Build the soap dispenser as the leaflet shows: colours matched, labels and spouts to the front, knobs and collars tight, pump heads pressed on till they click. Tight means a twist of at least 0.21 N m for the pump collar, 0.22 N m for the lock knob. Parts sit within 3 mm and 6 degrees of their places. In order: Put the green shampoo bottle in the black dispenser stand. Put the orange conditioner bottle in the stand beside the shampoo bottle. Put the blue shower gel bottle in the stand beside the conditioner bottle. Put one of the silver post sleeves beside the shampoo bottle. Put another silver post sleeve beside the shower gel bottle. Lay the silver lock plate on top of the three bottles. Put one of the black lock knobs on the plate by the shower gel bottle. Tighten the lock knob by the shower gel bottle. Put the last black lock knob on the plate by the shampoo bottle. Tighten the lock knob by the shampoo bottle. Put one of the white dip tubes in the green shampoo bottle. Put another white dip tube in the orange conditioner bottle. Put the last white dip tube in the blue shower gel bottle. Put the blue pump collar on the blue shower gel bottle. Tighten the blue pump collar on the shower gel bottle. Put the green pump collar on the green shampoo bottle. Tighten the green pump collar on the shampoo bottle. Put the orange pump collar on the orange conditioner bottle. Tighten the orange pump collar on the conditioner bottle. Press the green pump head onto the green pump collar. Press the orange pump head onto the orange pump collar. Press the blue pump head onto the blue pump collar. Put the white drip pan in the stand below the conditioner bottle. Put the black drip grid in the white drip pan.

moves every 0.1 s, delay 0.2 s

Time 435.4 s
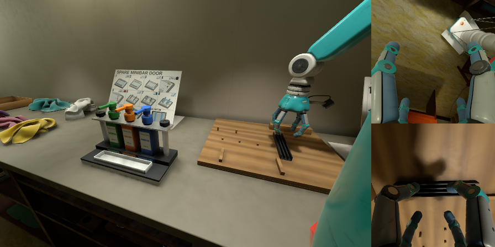C523 R591556369499600500407499464060t500463623i537500623m500536623r463500623e610450322 L399472221500600500570500572126t500573623i573500623m500427623r427500623e384450158 E454523

R499507500
R499515501
R499519501500499499500
R499519500
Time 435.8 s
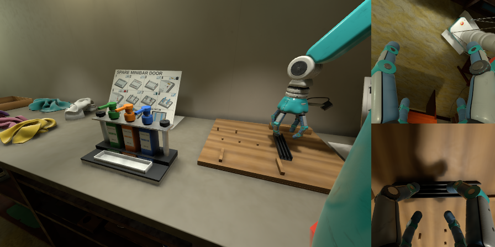C523 R591558369499600500407500463060t500463623i537500623m500536623r463500623e610451323 L399472221500600500570500572126t500573623i573500623m500427623r427500623e384450158 E454523

R500515500500500500500
R500510500
R500505499
hold
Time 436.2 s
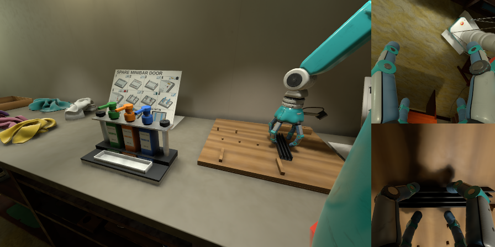C523 R590566369500600500407500463060t500463623i537500623m500536623r463500623e607456327 L399472221500600500570500572126t500573623i573500623m500427623r427500623e384450158 E454523

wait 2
Rt500506500i494500500m500494500r505500500
hold
Rt500506500i494500500r505500500
Rt500506500i494500500m500494500r505500500
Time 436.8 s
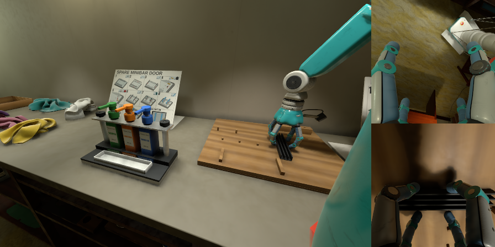C523 R590567369500600500407500463058t500464623i536500623m500535623r464500623e607457328 L399472221500600500570500572126t500573623i573500623m500427623r427500623e384450158 E454523

Rt500503500i499500500m500499500r505500500
Rt500503499i495500499m500495499r504500499
Rt500508497i488500496m500488496r510500497
Rt500512495i482500493m500482493r516500494
Rt500512495i482500493m500482493r517500494
R500493499500501500500t500511496m500483494
R498483498500503500500i484500494
